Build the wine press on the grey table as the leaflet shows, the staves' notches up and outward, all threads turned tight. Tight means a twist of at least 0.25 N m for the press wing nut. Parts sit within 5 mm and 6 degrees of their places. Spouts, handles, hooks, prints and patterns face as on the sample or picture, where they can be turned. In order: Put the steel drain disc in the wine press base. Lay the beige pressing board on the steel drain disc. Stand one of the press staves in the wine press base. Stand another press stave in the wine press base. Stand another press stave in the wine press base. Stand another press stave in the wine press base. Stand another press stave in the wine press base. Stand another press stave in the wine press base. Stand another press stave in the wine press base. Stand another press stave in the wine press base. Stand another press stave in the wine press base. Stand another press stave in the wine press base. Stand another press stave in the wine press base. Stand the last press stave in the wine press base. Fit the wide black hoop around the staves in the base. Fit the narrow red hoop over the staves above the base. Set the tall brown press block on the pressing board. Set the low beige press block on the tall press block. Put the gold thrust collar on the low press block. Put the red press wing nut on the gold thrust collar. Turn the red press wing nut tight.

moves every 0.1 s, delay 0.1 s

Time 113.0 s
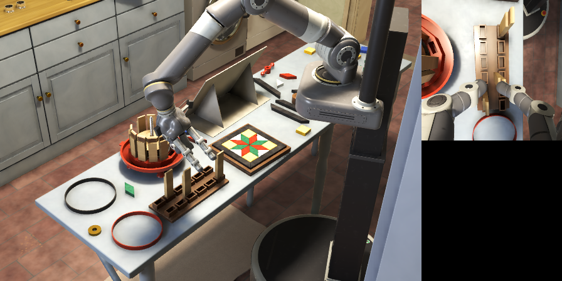C536 R476800644524596512569492428015t500480675i530625657m500518678r470625657e529670669

R506516487500496500500
R502510496
hold
hold
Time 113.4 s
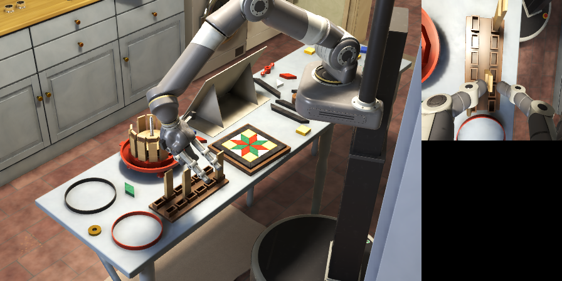C536 R478805639523596514573492432015t500480675i530625657m500518678r470625657e529674664

hold
hold
R500508501
R501516500
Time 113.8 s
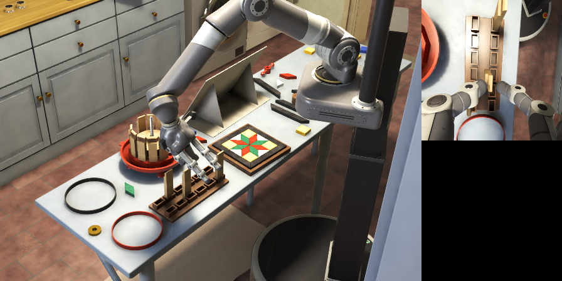C536 R478805639523596514573492432015t500480675i530625657m500518678r470625657e529674664

R501518500
R500514500
R500508500
hold
